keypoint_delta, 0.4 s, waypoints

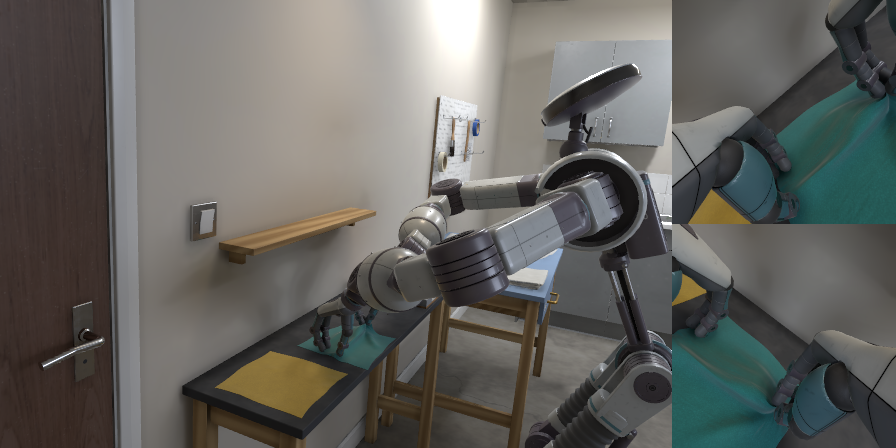R 125 586 1492, -2 100 1, -93 -2 37, 0, tips 21 49 152, 31 65 154, 6 64 154. L 27 609 1335, -1 100 1, 76 1 -65, 31, tips 21 -32 154, 30 -84 155, 6 -83 155. Base. Camera 1437, 1 19 98, 100 -6 0

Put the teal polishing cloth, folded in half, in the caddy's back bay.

R500500500t504526489i498483492m501492496 L500510500t500500500i500500500m500500500 B500500500
